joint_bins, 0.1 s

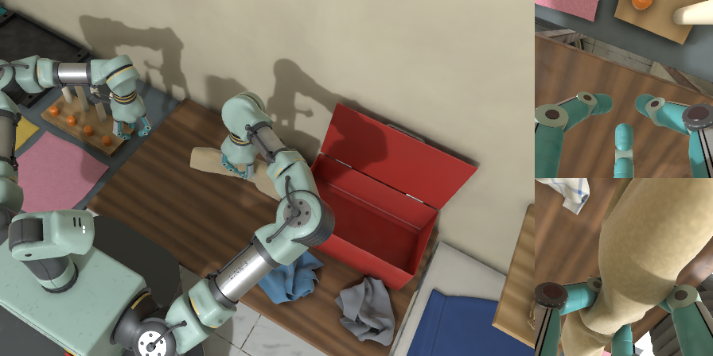R joints 127 26 -112 95 152 -101 -92, 489 -124 207, 2 0 -100, -100 -7 -2, 5, tips 0 -16 145, 9 2 145, -5 0 145. L joints 103 44 -92 103 -119 117 70, 488 226 115, 0 0 -100, 65 76 0, 26, tips 0 21 147, 18 -10 147, -19 -10 147. Torso joints 238. Base. Camera -85 -412 1232, 49 18 -85, 49 -87 10

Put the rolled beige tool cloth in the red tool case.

127 132 127 126 128 125 124 9 128 128 128 128 128 128 128 128 128 128 128 128 128 128 128 128 47 128 128 128 128 128 128 128 128 128 128 128 128 128
